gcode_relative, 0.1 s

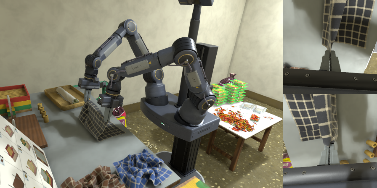R 517 -237 895, 21 0 -98, 98 1 21, 2. L 516 12 897, 21 0 -98, -98 -1 -21, 2. Base. Camera 904 759 1390, -57 -72 -39, -80 59 7

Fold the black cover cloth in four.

T1 G91 G1 X-10.5 Y0.1 Z-4.3 A0.0 B0.0 C0.0 S2.9
T2 G91 G1 X-10.6 Y0.1 Z-4.3 A0.0 B0.0 C0.0 S1.2
